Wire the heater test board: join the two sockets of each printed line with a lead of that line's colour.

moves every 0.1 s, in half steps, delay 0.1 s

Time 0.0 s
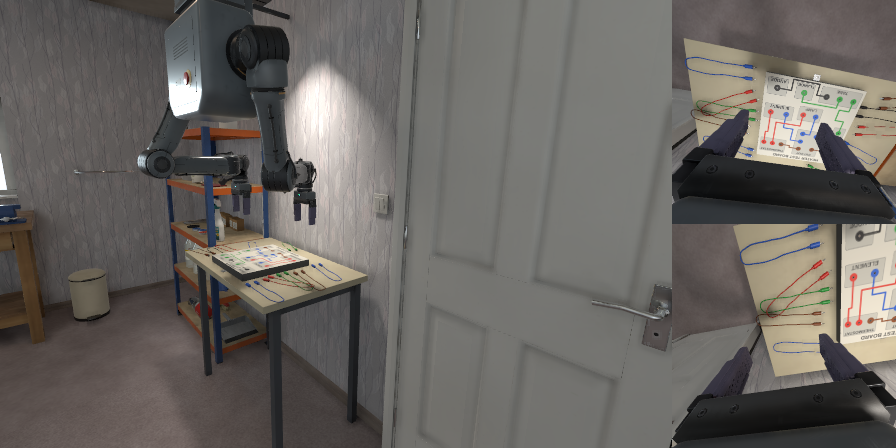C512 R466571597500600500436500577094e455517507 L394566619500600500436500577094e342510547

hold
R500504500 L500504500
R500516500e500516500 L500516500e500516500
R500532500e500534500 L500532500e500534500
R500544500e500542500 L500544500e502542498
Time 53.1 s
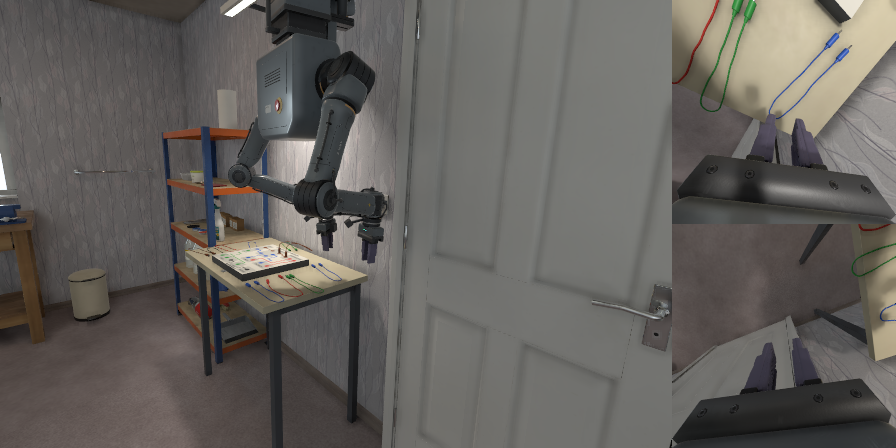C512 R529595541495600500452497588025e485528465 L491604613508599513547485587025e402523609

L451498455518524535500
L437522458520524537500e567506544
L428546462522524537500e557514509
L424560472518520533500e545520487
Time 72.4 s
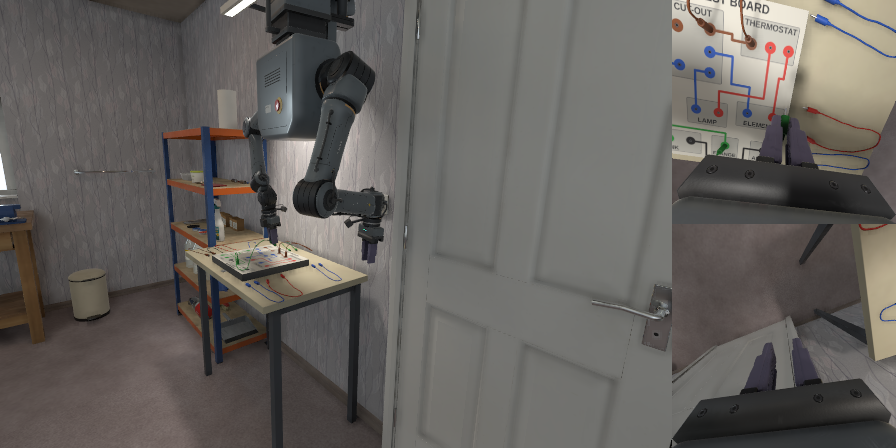C512 R529595541495600501452497588025e485528465 L425602631508599506563500423012e401471666

L396492546481508525500
L398496546483508523500
L400498544483508523500
L400496544481508525500
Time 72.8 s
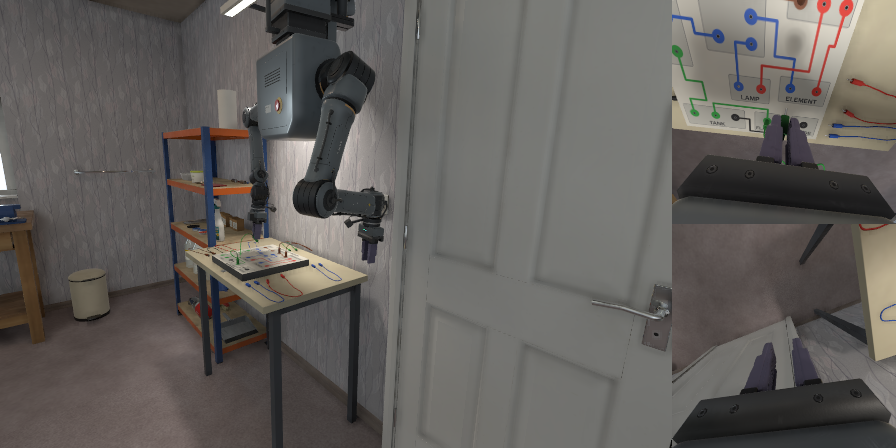C512 R529595541495600501452497588025e485528465 L405600640492599494559500419012e400459669

L400496546482508529500
L401498548482510531500
L404502546480514535500
L410504543476516539500
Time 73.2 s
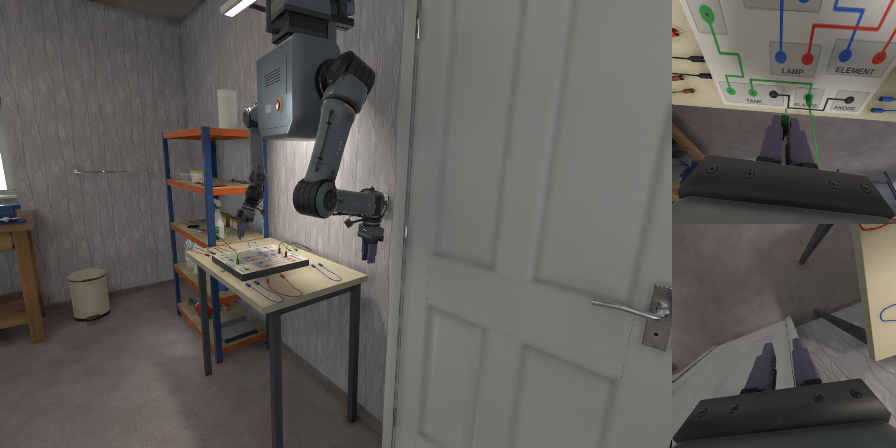C512 R529595541495600500452497588025e485528465 L380600651467592480552500415012e401459669

L430508536476518541500
L449512527480520543500
L469536518486520533500
L481568511493520514500
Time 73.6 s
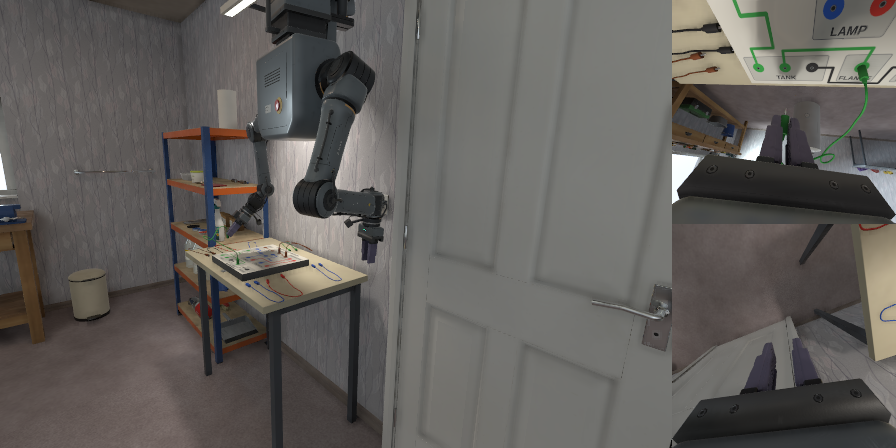C512 R529595541495600500452497588025e485528465 L366602658438574472541500409012e405475667

L486576507498516504500
L494564502
L502546500
L502530500
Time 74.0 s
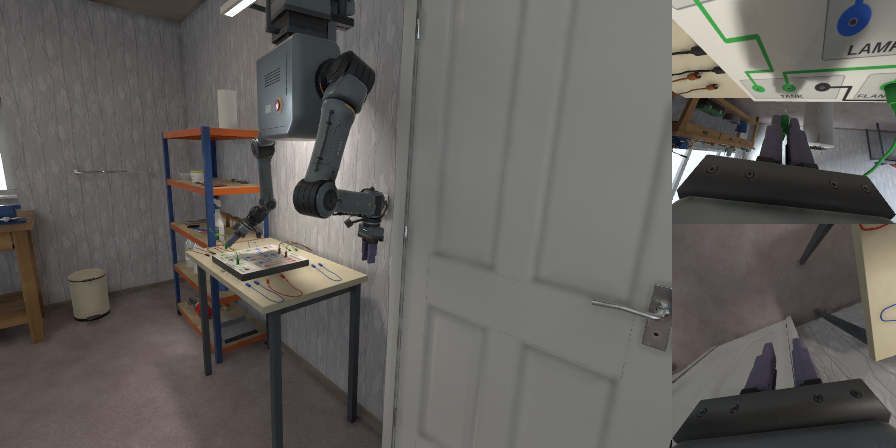C512 R529595541495600500452497588025e485528465 L363615660433570476533499406012e411494661

L500518500
hold
hold
hold
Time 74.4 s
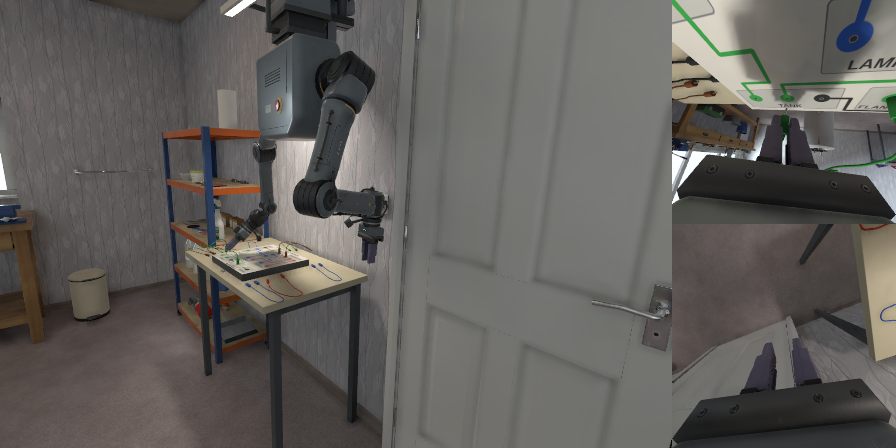C512 R529595541495600500452497588025e485528465 L363620659433571476533500406012e413498659

hold
hold
hold
hold
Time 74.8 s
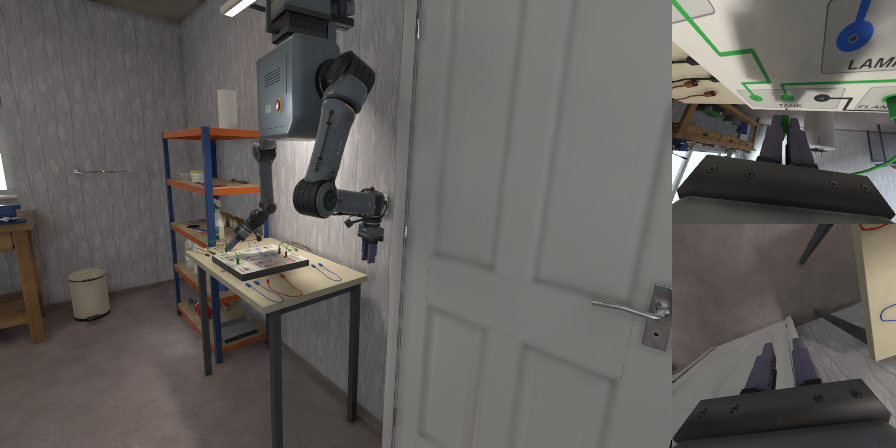C512 R529595541495600500452497588025e485528465 L363620659433571477533500406012e413498659

hold
hold
hold
hold
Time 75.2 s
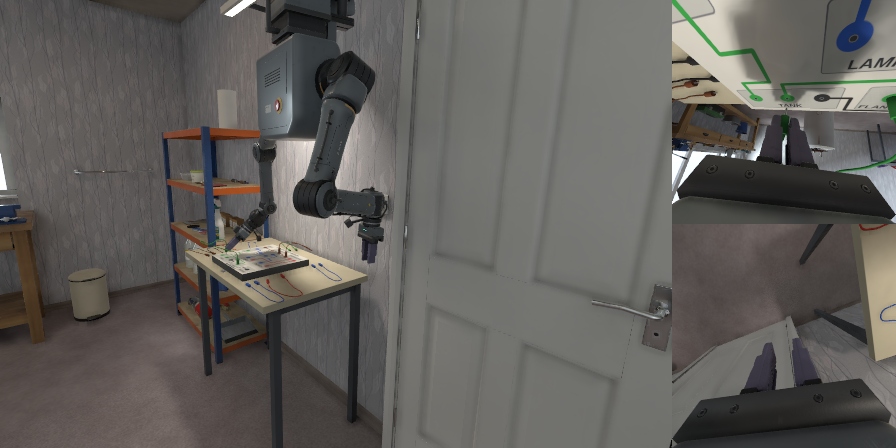C512 R529595541495600500452497588025e485528465 L363620659433571477533500406012e413498659

L500510502
L500520502
L502520500
L500514500
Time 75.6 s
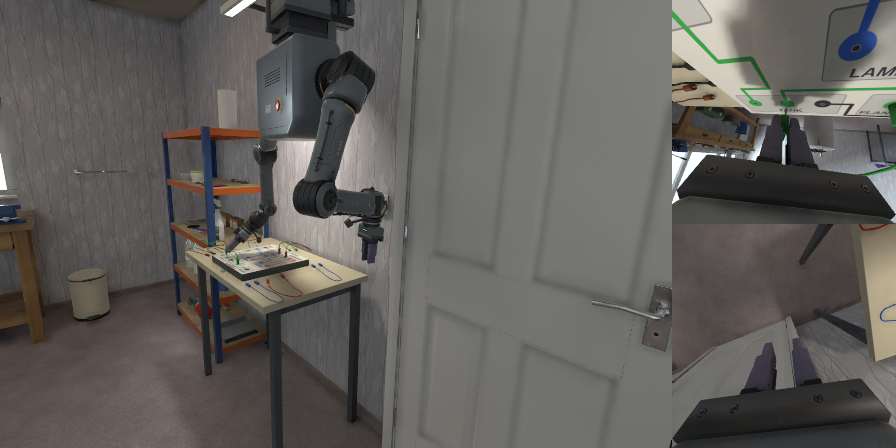C512 R529595541495600500452497588025e485528465 L363622660433571476533500406012e415501658

L500512500
L500512500
L500508500
hold
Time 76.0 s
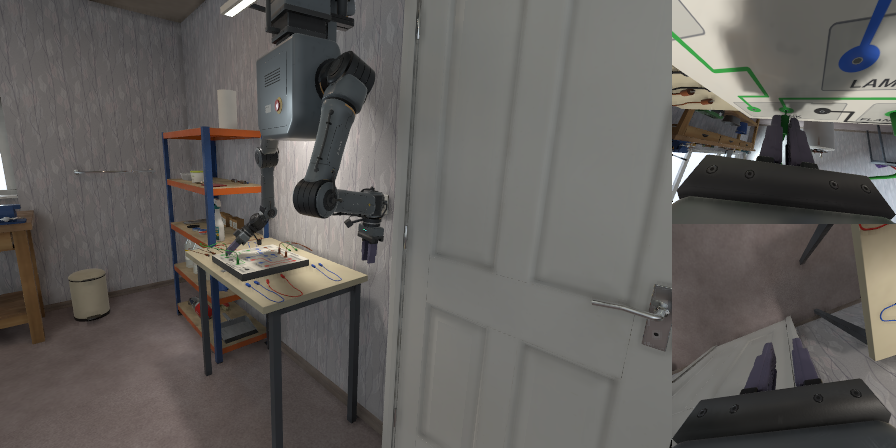C512 R529595541495600500452497588025e485528465 L363625660433570476533499406012e417504655

L500504500
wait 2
L504512500502500498500
L506518500504500496500
L508522498
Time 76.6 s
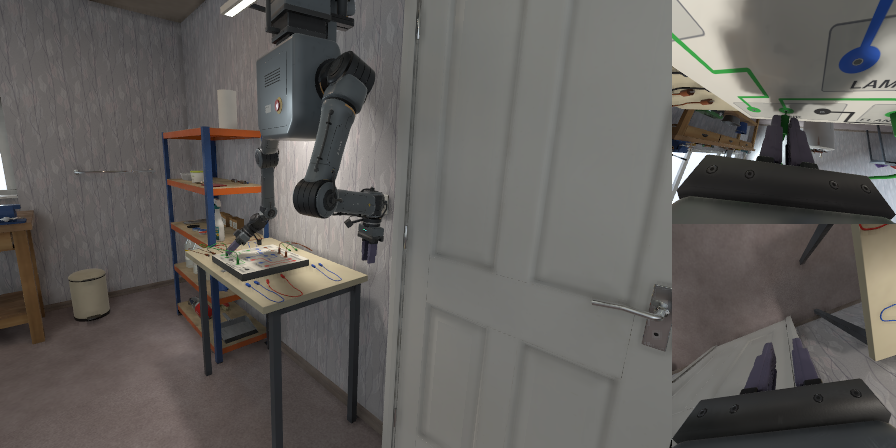C512 R529595541495600500452497588025e485528465 L363625660433570476533499406012e417505655

L510522499
L510522499
hold
hold
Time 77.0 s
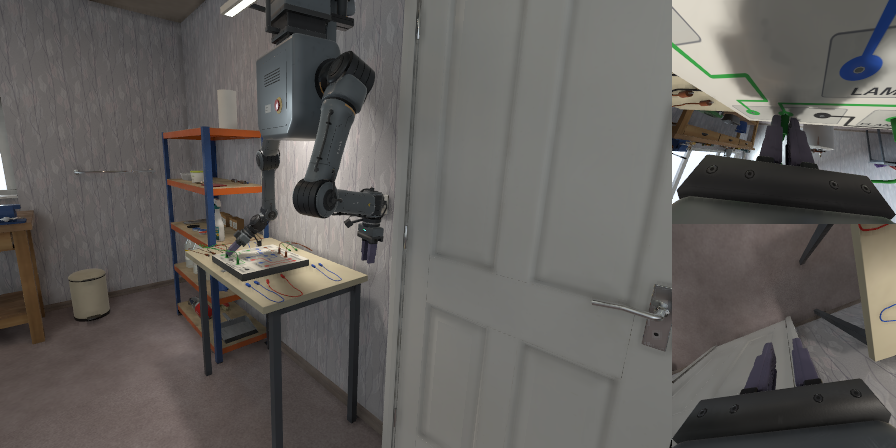C512 R528595541495600501452497588025e485528465 L363626660432570476533500406012e419507653

hold
L506522498505502486500
L504522496507502482500
L506518498504500492500
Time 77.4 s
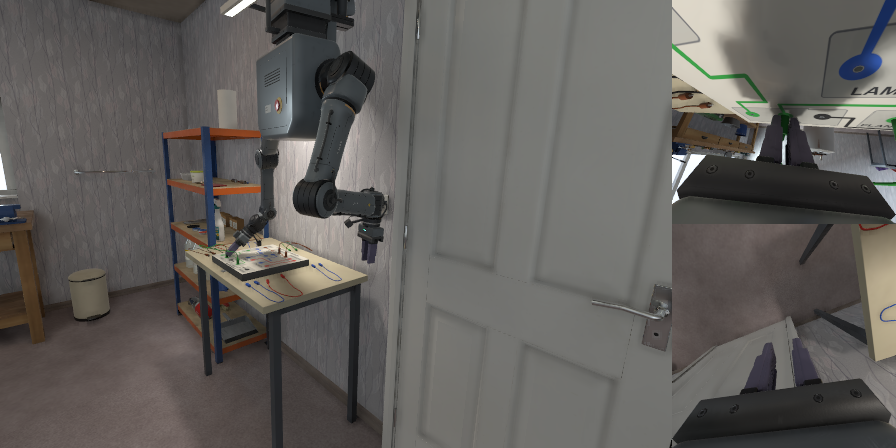C512 R528595541495600501452497588025e485528465 L363627660435573477533500405012e417506654

L512514499498500504500
L512514501497500510500
L514514501496500508500
L512514499502502498500
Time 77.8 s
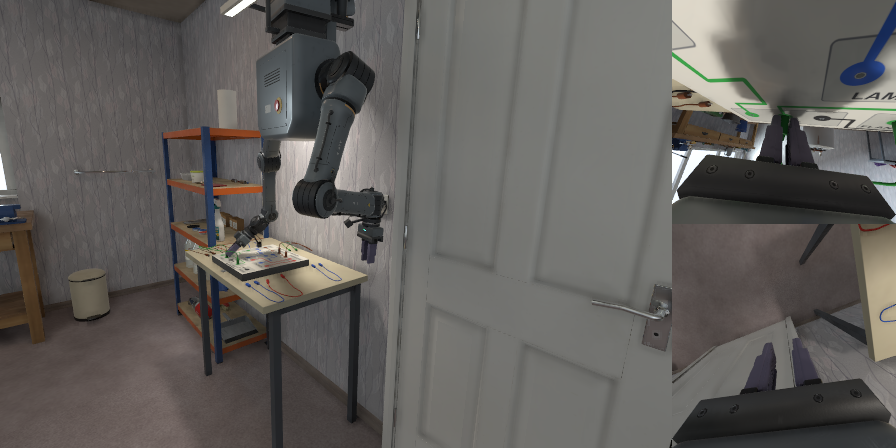C512 R528595541495600500452497588025e485528465 L363627659431568475533500406012e420510652

L510514499505502486500
hold
hold
hold
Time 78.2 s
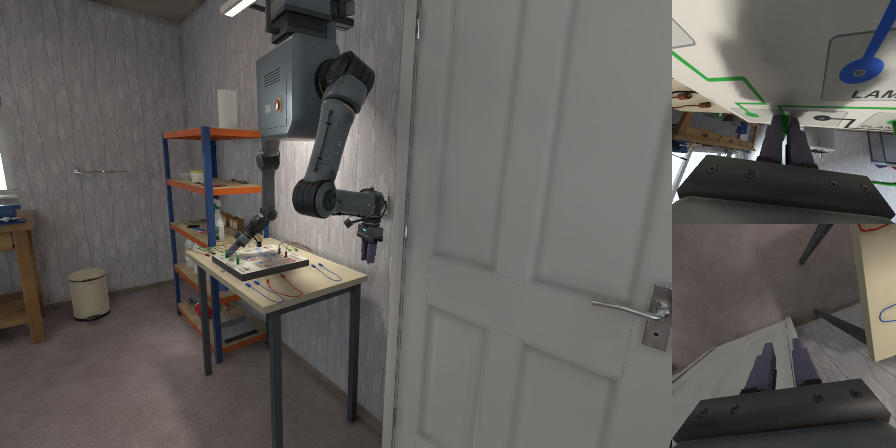C512 R528595541495600501452497588025e485528465 L363627659433570476533500406012e419508653

hold
hold
L504506500
L500498500
hold
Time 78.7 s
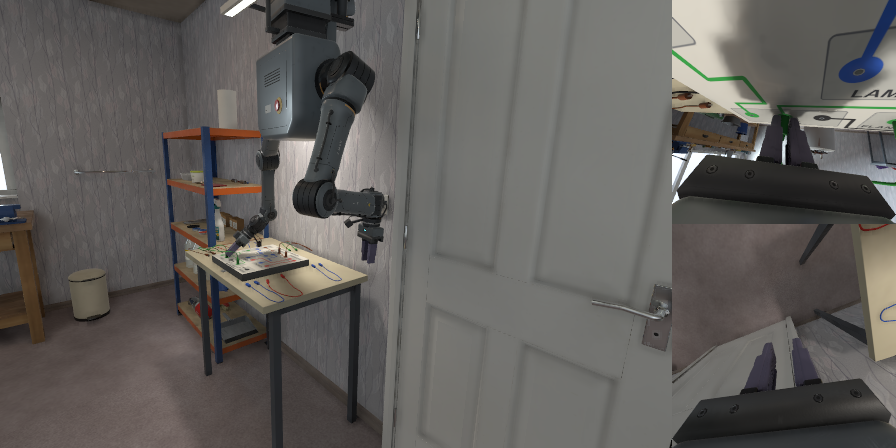C512 R529595541495600500452497588025e485528465 L363627659433571477533500405012e418508653

hold
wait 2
L500498500500498500514
hold
hold
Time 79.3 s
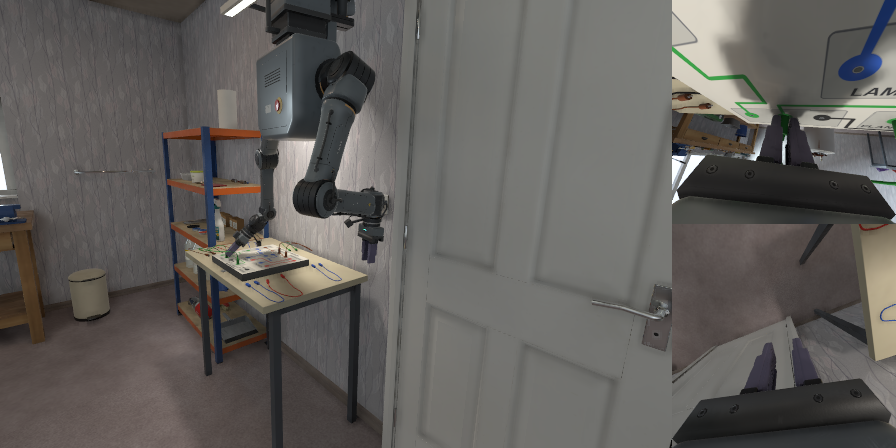C512 R529595541495600500452497588025e485528465 L363627659434572477533500406012e417506654

hold
hold
hold
hold
hold
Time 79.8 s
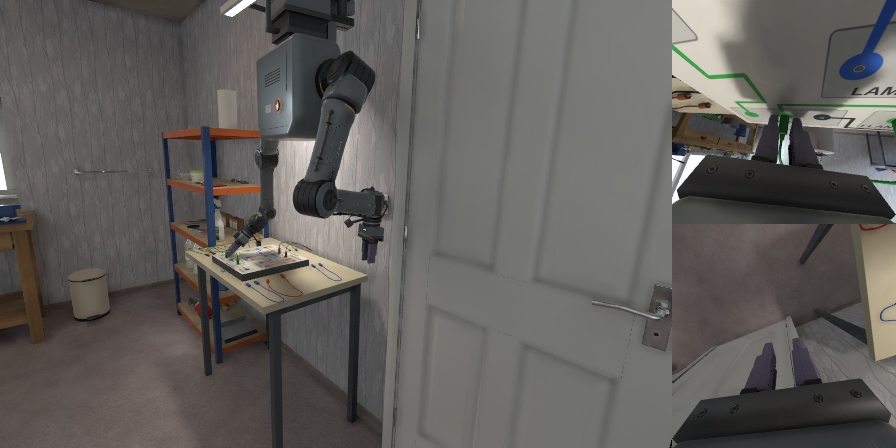C512 R529595541495600500452497588025e485528465 L363627659434572477533500406025e417506654

L504494502
L512466503
L521432509
L523410513
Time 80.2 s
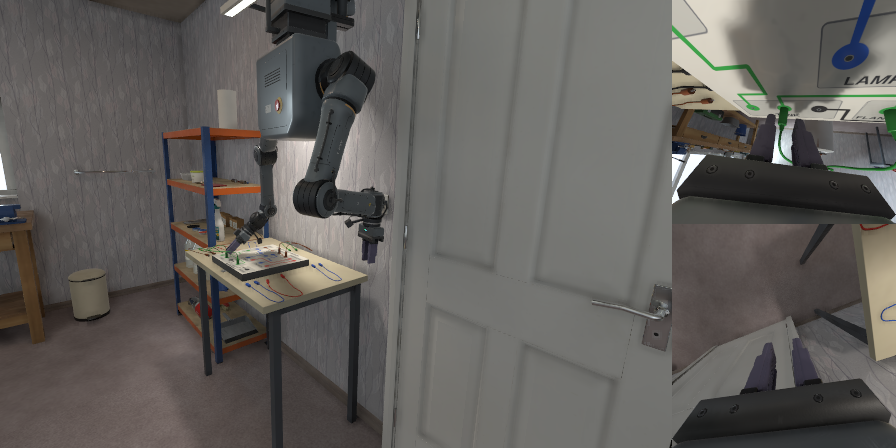C512 R529595541495600500452497588025e485528465 L365621660434572477533500406026e415502657

L524400507500500500500
L526398499506502500500
L534406492516502499500
L551434477530502496500
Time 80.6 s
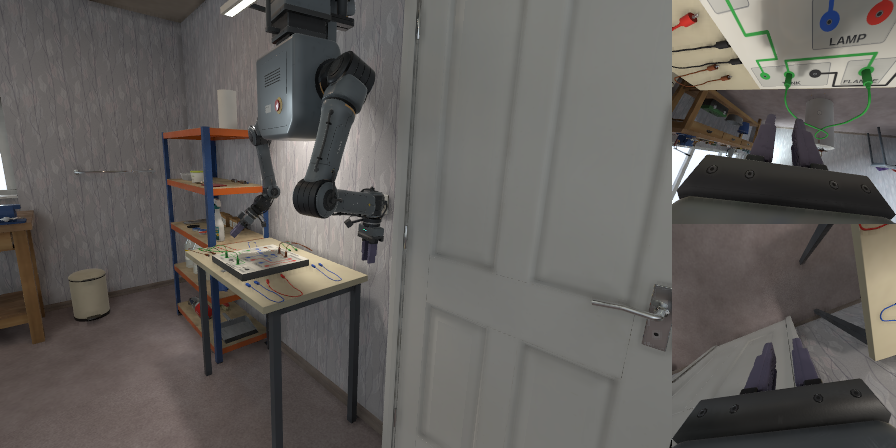C512 R529595541495600501452497588025e485528465 L371599661434573481532504405026e407478667

L566468464542500494500
L578510455545496489500
L582540455545494483500
L583548451543490479500
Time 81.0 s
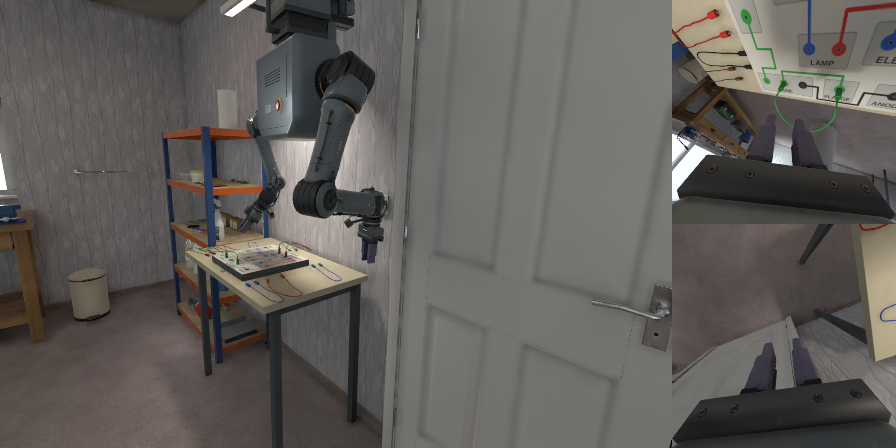C512 R529595541495600500452497588025e485528465 L384594654438579501533527410026e404469669

L583542447541488478500
L585532445541484476500e521560487
L583522443538480472500
L581512445536478470500
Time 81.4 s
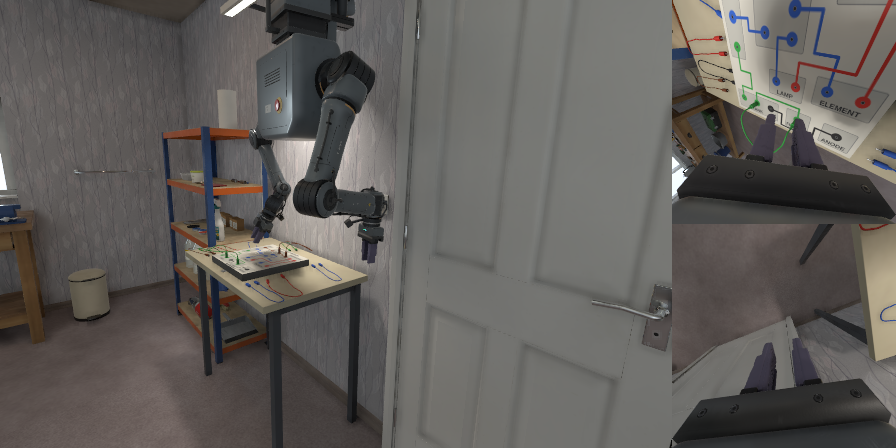C512 R529595541495600500452497588025e485528465 L405604641453585525551549429026e408482666

L575504444534476470500
L573498442532474470500
L571492440530474468500
L563488442530472468500
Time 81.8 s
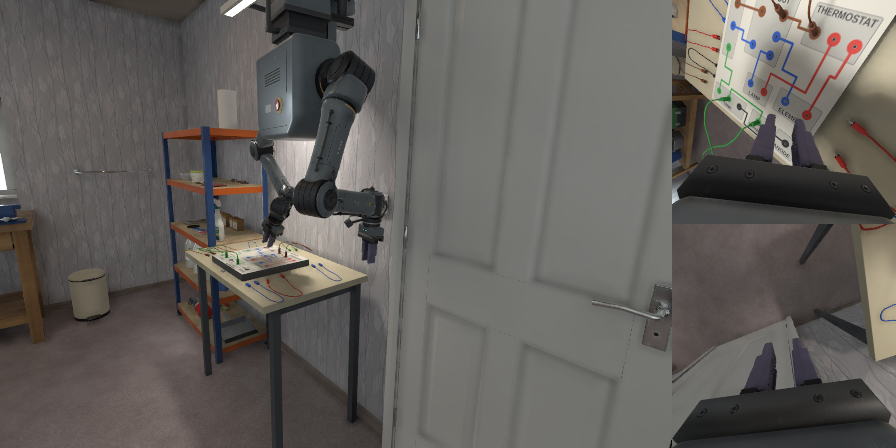C512 R529595541495600500452497588025e485528465 L422604628467586539574549454026e410496659

L557488445528470468500
L551502445526468468500
L549520447524468469500
L543542445522466469500
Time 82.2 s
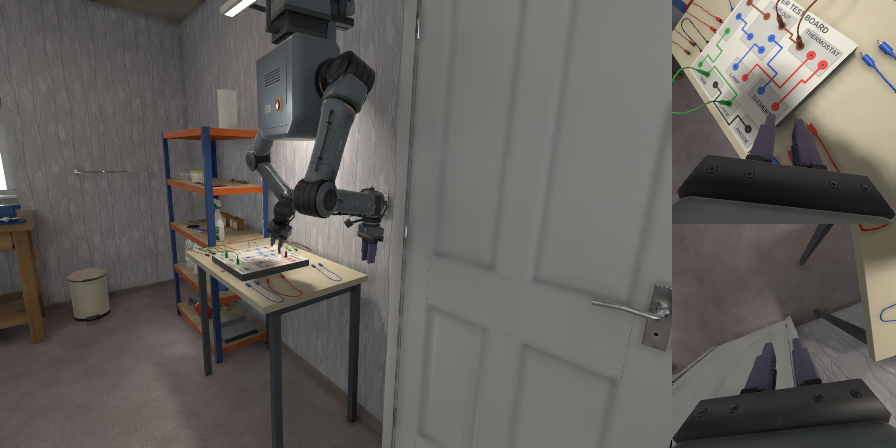C512 R529595541495600500452497588025e485528465 L434603616477583551592535484026e408507648

L537558448522466469500
L530558456518470473500
L522550465513476479500
L512538471511480483500
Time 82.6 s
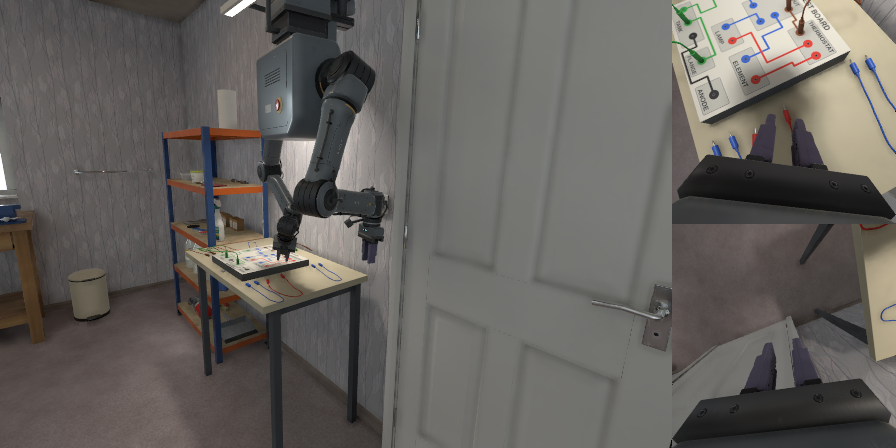C512 R529595541495600500452497588025e485528465 L442615605482579558598514511026e423520639

L509528475509482485500
L507516478507484488500
L507504484505486490500
L503500490504492494500
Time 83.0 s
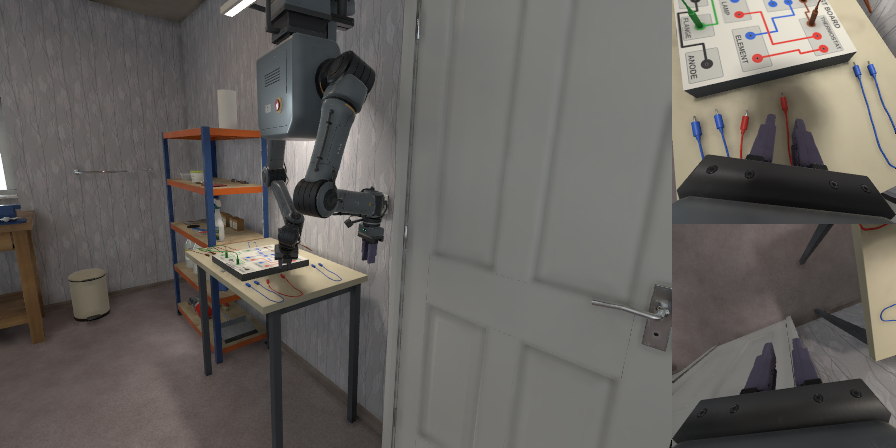C512 R529595541495600500452497588025e485528465 L444620600482577562597502525026e429525632

L500500496
hold
hold
hold
L490516533502492500500
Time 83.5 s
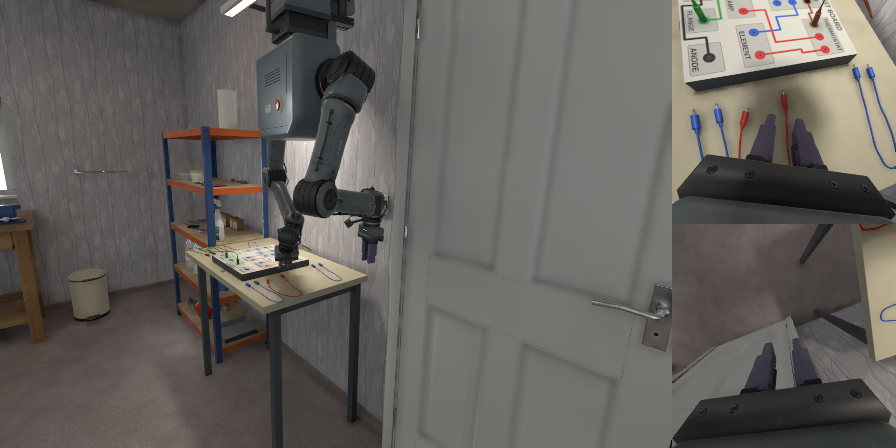C512 R529595541495600500452497588025e485528465 L444620599482576562596500527026e430526631

L481532561506484502500
L482540567510472505500
L487544551512464505500
L490542529510472503500
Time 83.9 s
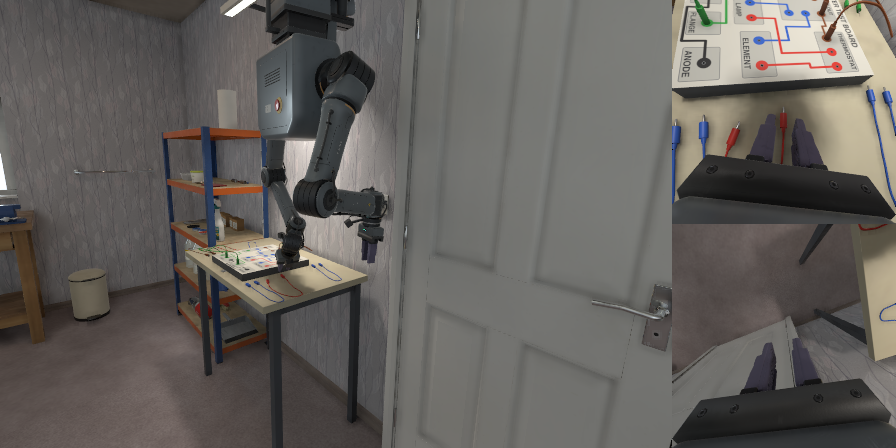C512 R529595541495600501452497588025e485528465 L441626609473573563592500539026e428525632

L495538514506484504500
L498530504
L500522500
hold
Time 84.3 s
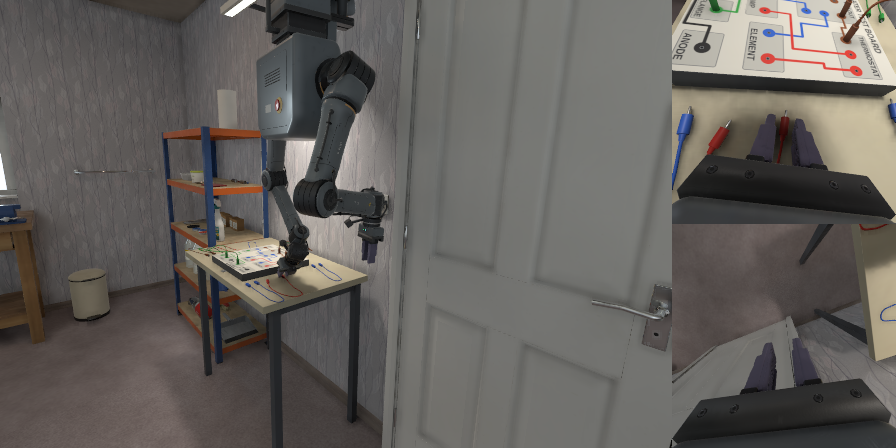C512 R529595541495600500452497588025e485528465 L440635613462568562585500552026e430528626

L500502500
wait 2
L502500500500500500475
hold
L500500500
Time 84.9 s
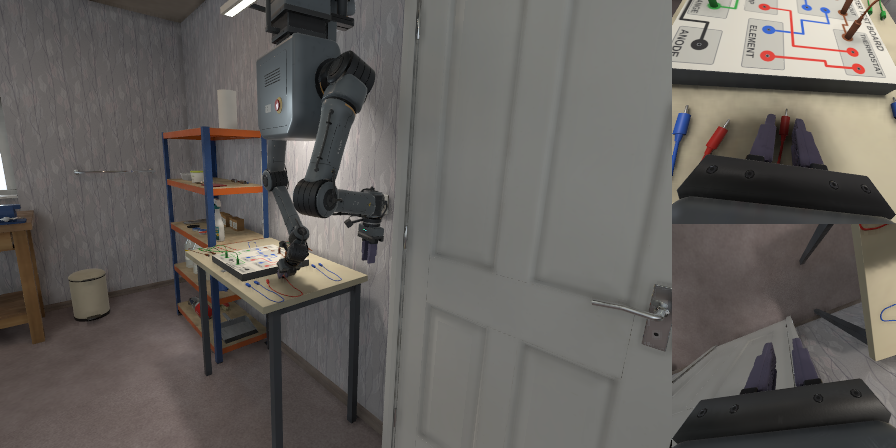C512 R529595541495600500452497588025e485528465 L440636613462569562585500552026e431529625

hold
hold
hold
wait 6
L500484500
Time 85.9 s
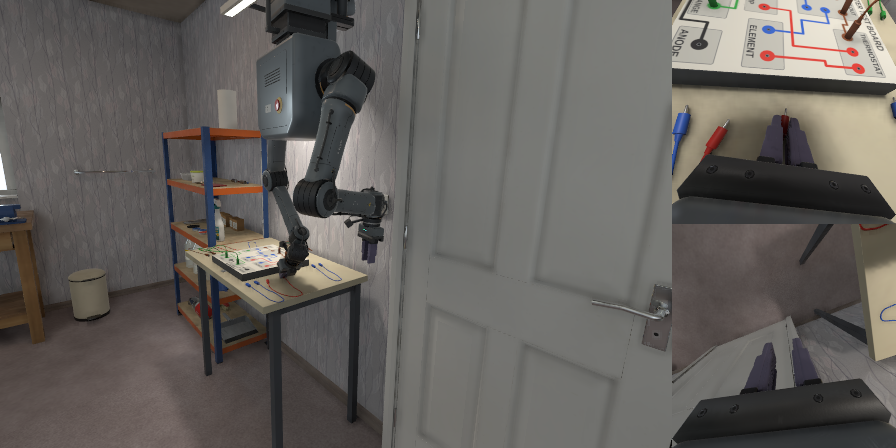C512 R529595541495600500452497588025e485528465 L440636613462569562585500552011e431528625

L500454500498500498500
L498426504490500493500
L499410510475500485500
L501408516463496478500
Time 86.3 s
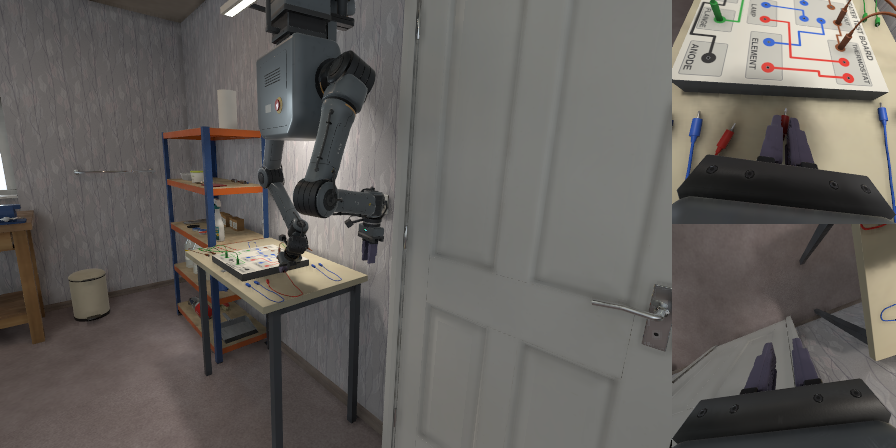C512 R529595541495600500452497588025e485528465 L440627613464572559585500552011e423524631

L505416520458492472500e433404592
L507430524458490470500
L508444528456486470500
L504458534456484470500
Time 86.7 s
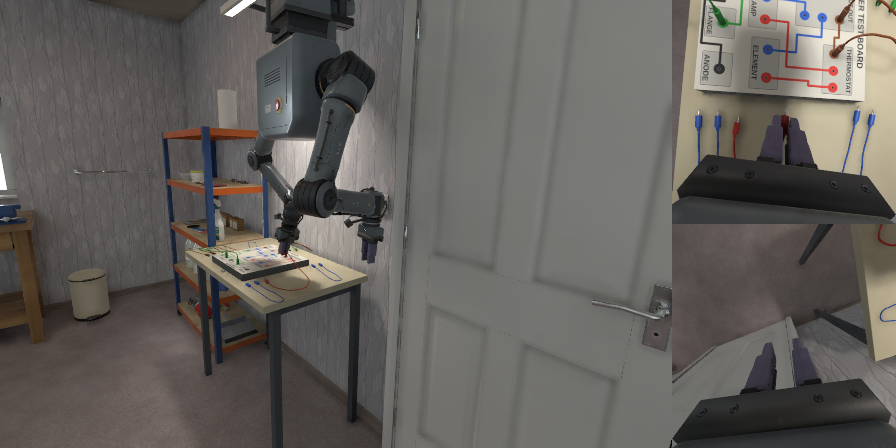C512 R528595541495600501452497588025e485528465 L441610617476590537583500555011e410503652

L506468538456484468500
L510478541458484464500
L513486549460482464500
L513492553462482462500
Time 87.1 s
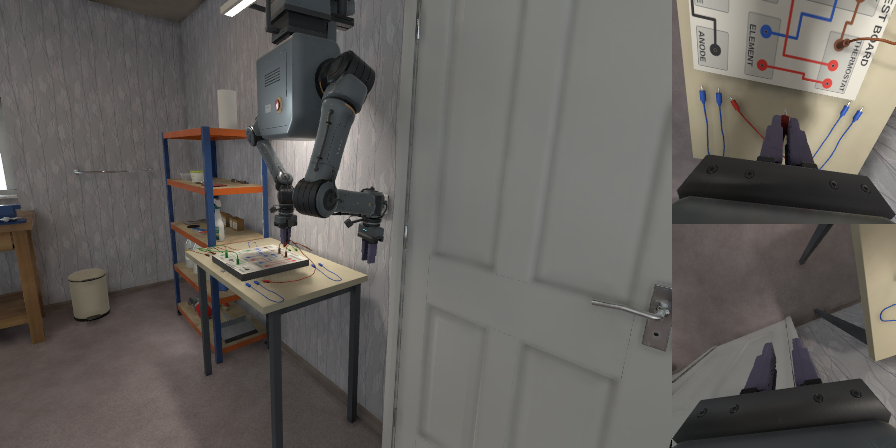C512 R529595541495600501452497588025e485528465 L442602624496600504576501565011e404476667

L513496553464482462500
L509498552466480462500
L509500552468478460500
L507504550470478460500
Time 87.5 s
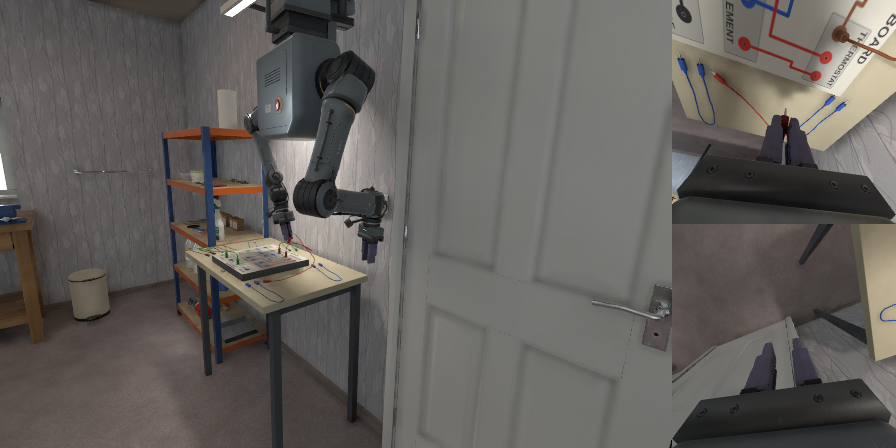C512 R529595541495600501452497588025e485528465 L445600637528593475565500576011e402465669

L505510548472478460500
L504528540480476467500
L506558530489474481500
L507572518495480490500
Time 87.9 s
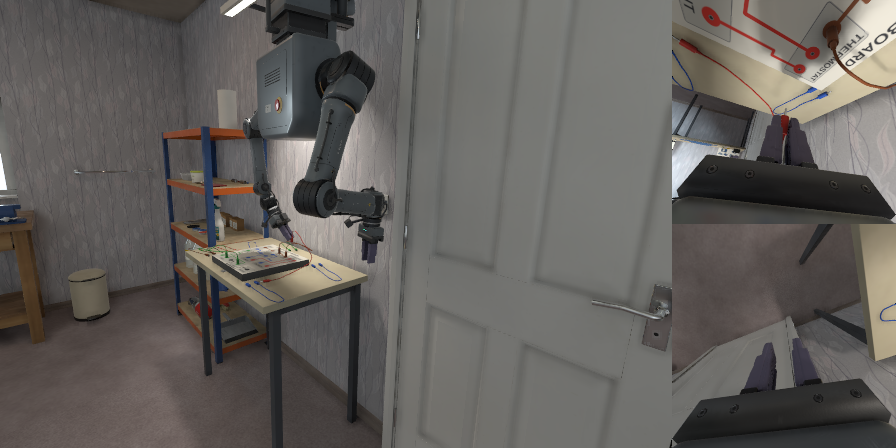C512 R529595541495600501452497588025e485528465 L446603648558574466551500586011e401474666

L504566506500490496500
L500550502
L500534500
L500520502
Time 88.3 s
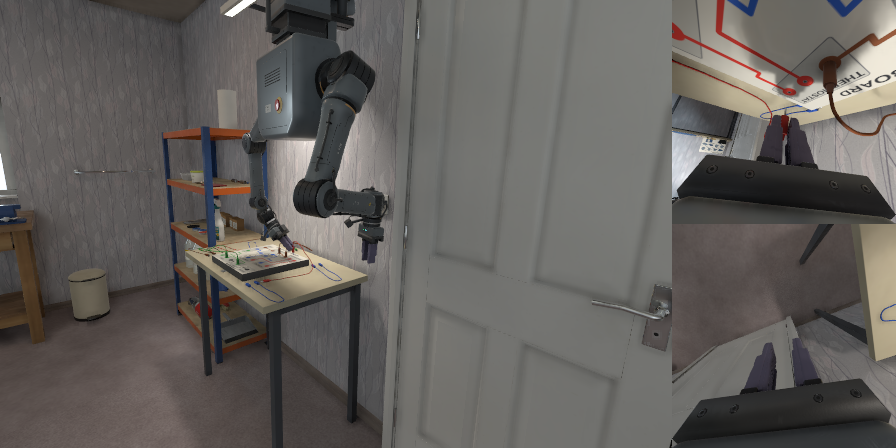C512 R529595541495600500452497588025e485528465 L447616650565570470543500590011e402490658

L500508502
hold
hold
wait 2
L502508500
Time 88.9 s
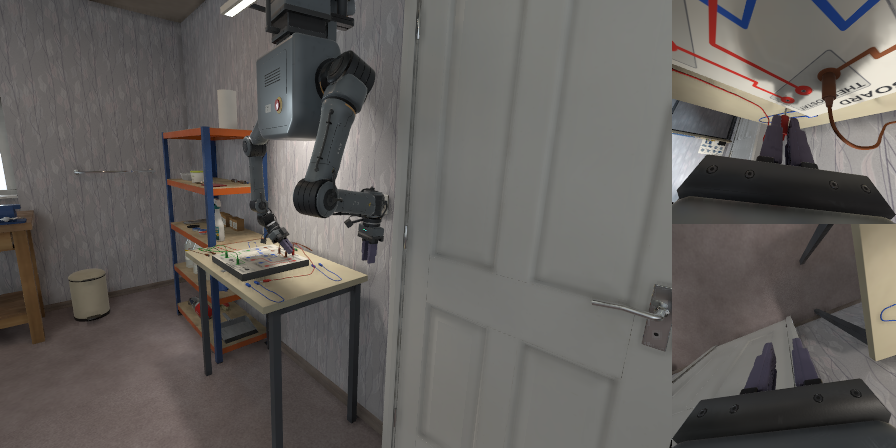C512 R529595541495600500452497588025e485528465 L447620650564571470543500590011e403492657

L504516500
L504518498
L502514500
L500514502
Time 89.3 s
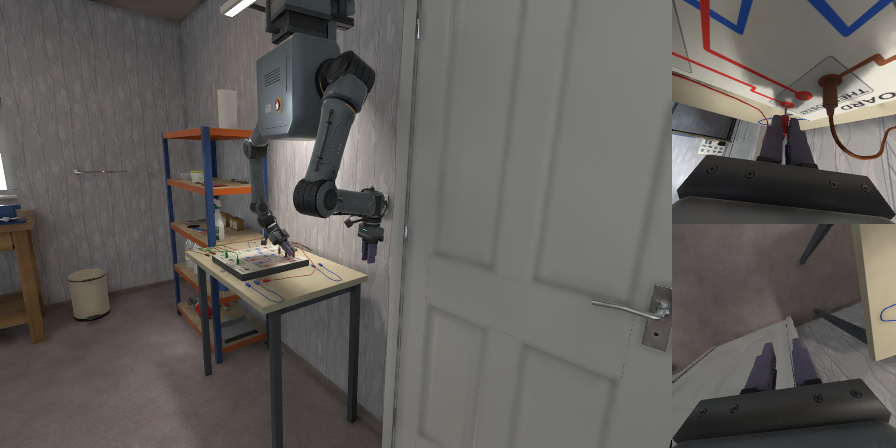C512 R529595541495600500452497588025e485528465 L447622650564570470543500590011e403495656

L500512502
L500508500
hold
hold
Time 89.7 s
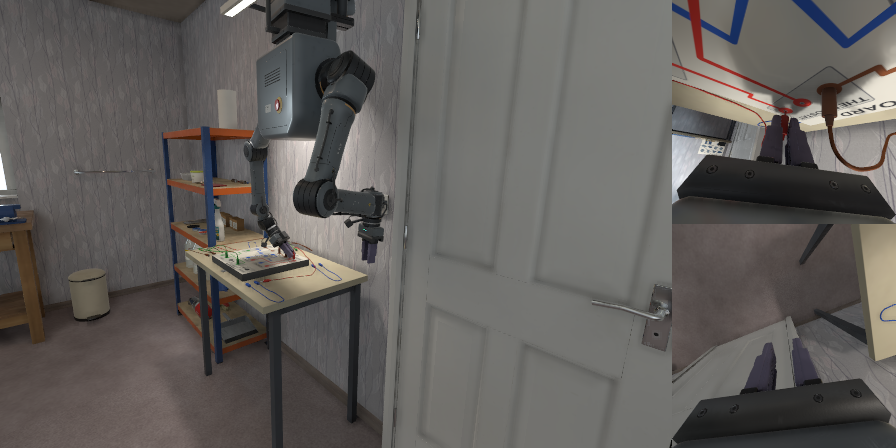C512 R529595541495600500452497588025e485528465 L447625650565570470543500590011e404497654

hold
L500508498500500504500
L498514496500500506500
L498518494
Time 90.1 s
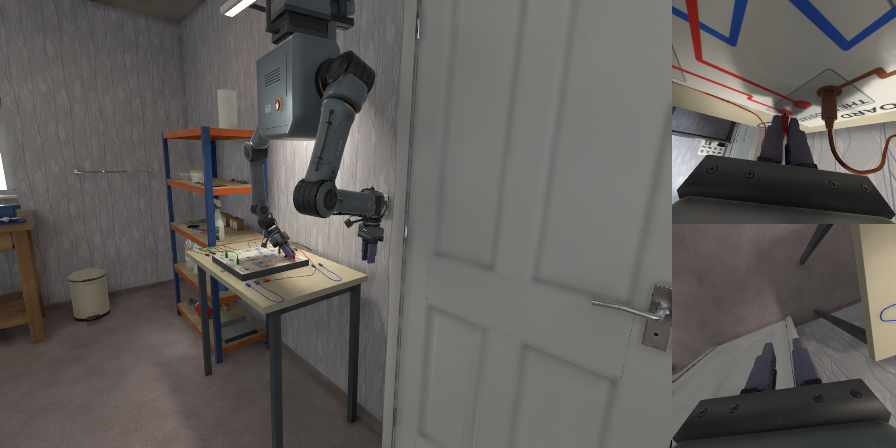C512 R529595541495600500452497588025e485528465 L448625650564571470543500590011e405498654

L496520494
L496518494
hold
hold
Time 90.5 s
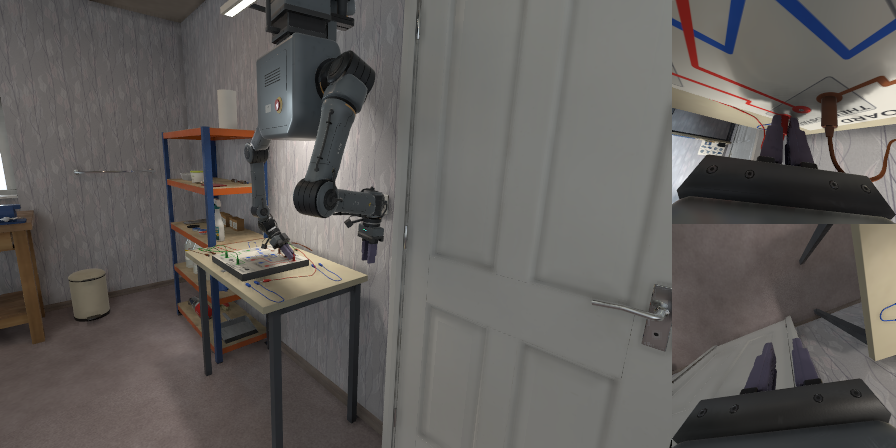C512 R529595541495600501452497588025e485528465 L448627650564571470543500590011e405500653

L500504496
L502498498
hold
hold
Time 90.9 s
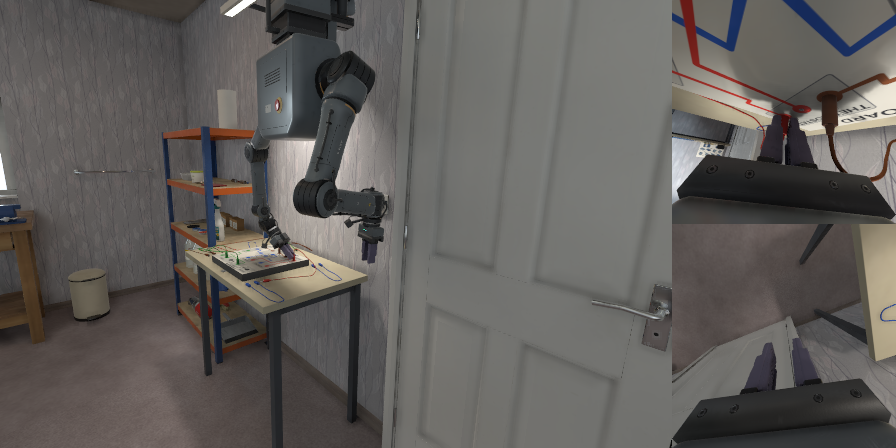C512 R529595541495600500452497588025e485528465 L448627650563572470543501591011e405499654

L500498500500500500500
hold
hold
L500498500500500498515
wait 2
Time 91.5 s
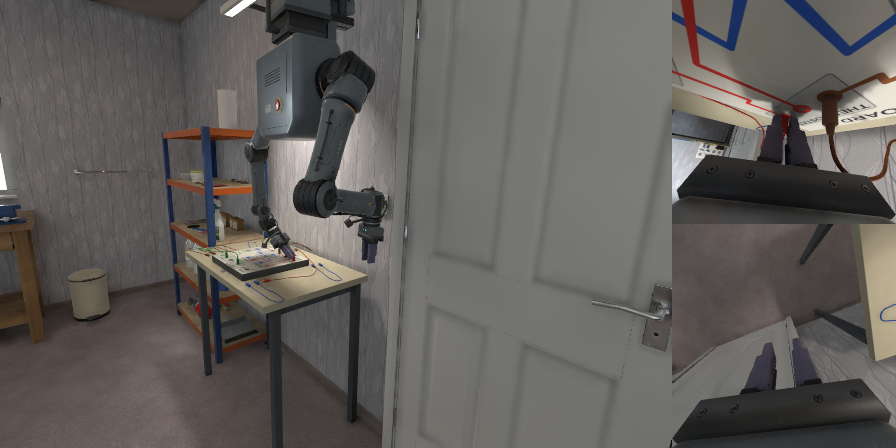C512 R529595541495600500452497588025e485528465 L448627650563572471542500591011e405498654

hold
hold
hold
L492482504
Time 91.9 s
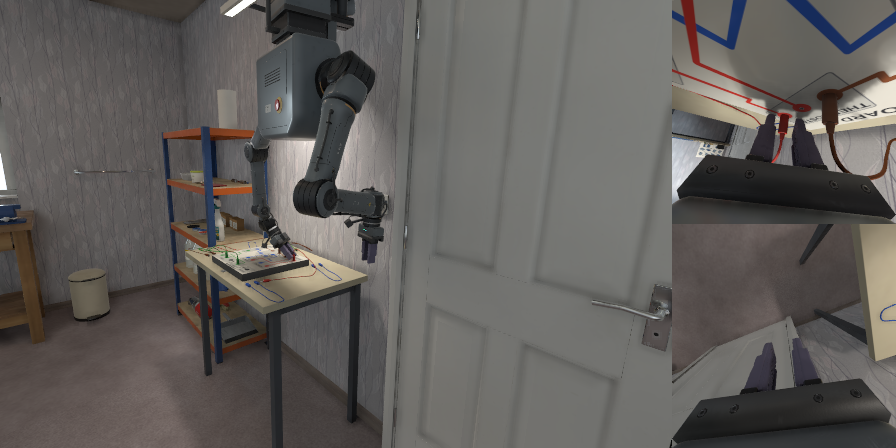C512 R529595541495600500452497588025e485528465 L448626650563572470542500591026e405498654

L478448509
L473420514500498504500
L483406511500494506500
L508422498503484514500
